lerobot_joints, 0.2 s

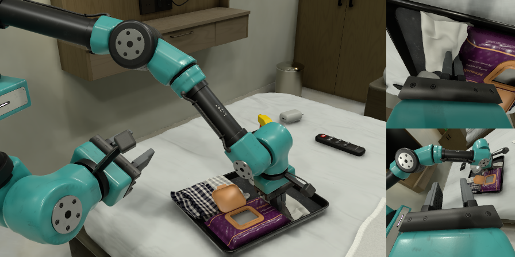R joints 4 63 108 -92 -70 -141, 641 3 836, 8 100 0, 86 -7 -50, 40. L joints 12 91 42 -44 42 164, 812 372 532, 11 18 -98, -55 -81 -21, 2. Camera 999 -498 1170, -40 81 -44, 90 43 -2
{"right_j1.pos": 3.5, "right_j2.pos": 62.9, "right_j3.pos": 107.5, "right_j4.pos": -91.9, "right_j5.pos": -69.9, "right_j6.pos": -141.5, "right_grip.pos": 42, "left_j1.pos": 12.4, "left_j2.pos": 90.7, "left_j3.pos": 42.0, "left_j4.pos": -44.0, "left_j5.pos": 42.2, "left_j6.pos": 164.0, "left_grip.pos": 2}

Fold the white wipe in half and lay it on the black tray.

{"right_j1.pos": 3.5, "right_j2.pos": 62.9, "right_j3.pos": 107.5, "right_j4.pos": -91.9, "right_j5.pos": -69.9, "right_j6.pos": -141.5, "right_grip.pos": 42, "left_j1.pos": 12.8, "left_j2.pos": 92.6, "left_j3.pos": 38.5, "left_j4.pos": -44.9, "left_j5.pos": 43.0, "left_j6.pos": 164.1, "left_grip.pos": 0}
